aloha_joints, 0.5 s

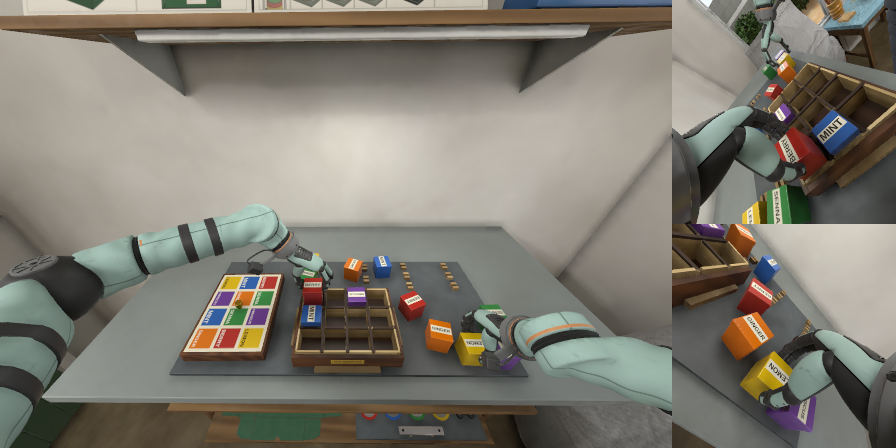R joints 40 82 -45 136 64 -80 93, 425 -271 62, 0 -1 -100, 100 1 0, 51, tips 13 6 105, 20 70 105, 5 70 105. L joints 81 53 -70 88 130 -66 -26, 526 85 103, 1 -1 -100, -5 100 -1, 41, tips 13 -12 104, 20 -66 106, 6 -66 105. Torso joints 234. Base. Camera 158 5 537, 83 5 -56, 6 -100 -1
[1.413, 0.923, -1.224, 1.539, 2.261, -1.150, -0.456, 0.51, 0.013, -0.012, 0.104, 0.020, -0.066, 0.106, 0.006, -0.066, 0.105, 0.695, 1.438, -0.780, 2.370, 1.124, -1.401, 1.629, 0.64, 0.013, 0.006, 0.105, 0.020, 0.070, 0.105, 0.005, 0.070, 0.105, 0.234, 0.000, 0.000, 0.000]

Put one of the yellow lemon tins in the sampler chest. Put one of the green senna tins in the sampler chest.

[1.346, 0.893, -1.226, 1.518, 2.203, -1.106, -0.508, 0.55, 0.013, -0.010, 0.104, 0.020, -0.067, 0.105, 0.006, -0.067, 0.105, 0.689, 1.435, -0.782, 2.367, 1.113, -1.398, 1.628, 0.48, 0.013, 0.008, 0.105, 0.020, 0.061, 0.105, 0.005, 0.061, 0.105, 0.234, 0.000, 0.000, 0.000]
